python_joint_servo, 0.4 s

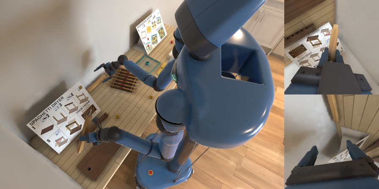R joints 17 10 101 38 -70 -94, 632 -248 207, 72 39 -57, -70 38 -61, 94. L joints 6 -12 134 0 -67 126, 511 259 257, 82 8 -57, 40 63 67, 23. Torso joints 795. Base. Camera 125 571 1234, 12 -58 -81, -97 -25 4
right.servo_j([0.295, 0.175, 1.755, 0.668, -1.230, -1.633])
right.gripper.move(0.094)
left.servo_j([0.100, -0.205, 2.339, -0.001, -1.170, 2.194])
left.gripper.move(0.023)
torso.move(0.795)
base.move(0.000, 0.000, 0.000)

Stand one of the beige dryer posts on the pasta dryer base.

right.servo_j([0.296, 0.175, 1.755, 0.669, -1.229, -1.634])
left.servo_j([0.101, -0.207, 2.340, 0.000, -1.167, 2.194])
left.gripper.move(0.000)
torso.move(0.752)
